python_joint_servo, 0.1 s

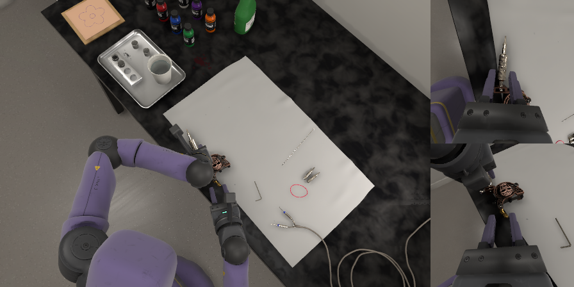R joints 28 8 -42 109 -144 52 -15, 382 116 33, 43 80 -41, 88 -47 0, 24. L joints 75 51 -76 113 41 -107 -50, 409 241 36, 31 49 -81, 94 -31 17, 24. Torso joints 233. Camera 222 -39 1034, 23 25 -94, 75 -67 1
right.servo_j([0.494, 0.144, -0.734, 1.897, -2.515, 0.903, -0.262])
right.gripper.move(0.024)
left.servo_j([1.304, 0.886, -1.328, 1.977, 0.718, -1.865, -0.868])
left.gripper.move(0.024)
torso.move(0.233)

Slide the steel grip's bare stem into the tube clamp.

left.servo_j([1.326, 0.934, -1.332, 2.075, 0.702, -1.869, -0.923])
